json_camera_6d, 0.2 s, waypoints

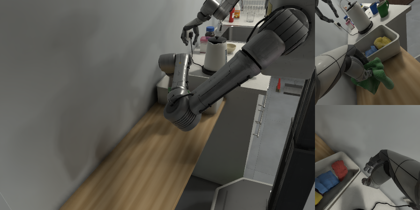R 196 -372 1459, 6 84 53, -97 -7 21, 25, tips 15 30 134, 25 71 135, 7 71 135, -11 71 131. L 116 -73 1288, 6 85 53, -39 51 -77, 10, tips 17 -40 133, 25 -65 135, 7 -67 135, -11 -62 132. Camera 818, -6 -84 -54
{"right": {"position": [0.196, -0.372, 1.459], "rotation": [-0.215, 0.533, -0.818, -0.975, -0.068, 0.212], "gripper": 0.025, "thumb": [0.015, 0.030, 0.134], "index": [0.025, 0.071, 0.135], "middle": [0.007, 0.071, 0.135], "ring": [-0.011, 0.071, 0.131]}, "left": {"position": [0.116, -0.073, 1.288], "rotation": [0.921, 0.159, -0.356, -0.385, 0.510, -0.769], "gripper": 0.010, "thumb": [0.017, -0.040, 0.133], "index": [0.025, -0.065, 0.135], "middle": [0.007, -0.067, 0.135], "ring": [-0.011, -0.062, 0.132]}}

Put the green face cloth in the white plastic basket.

{"right": {"position": [0.196, -0.372, 1.459], "rotation": [-0.215, 0.532, -0.819, -0.975, -0.068, 0.211], "gripper": 0.025, "thumb": [0.015, 0.030, 0.134], "index": [0.025, 0.071, 0.135], "middle": [0.007, 0.071, 0.135], "ring": [-0.011, 0.071, 0.131]}, "left": {"position": [0.129, -0.091, 1.315], "rotation": [0.921, 0.162, -0.355, -0.386, 0.513, -0.767], "gripper": 0.000, "thumb": [0.018, -0.055, 0.128], "index": [0.024, -0.055, 0.132], "middle": [0.006, -0.061, 0.133], "ring": [-0.011, -0.061, 0.131]}}
